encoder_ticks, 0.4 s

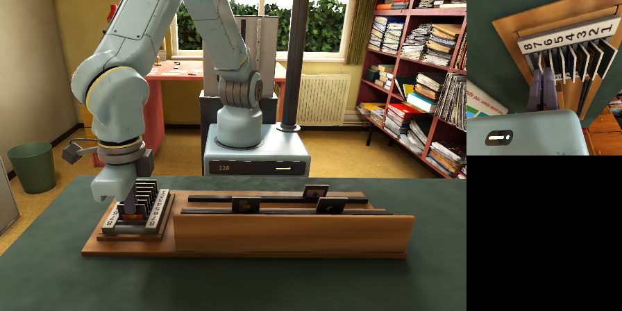R joints 24 38 4 95 -17 56 -125, 564 -199 63, -1 1 -100, -100 0 1, 2. Torso joints 493. Base. Camera 995 -36 355, -91 2 -42, 1 100 2
2324,2481,2092,3125,1851,2687,630,2,493,0,0,2048

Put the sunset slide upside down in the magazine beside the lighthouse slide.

2325,2481,2092,3126,1851,2685,630,21,493,0,0,2048
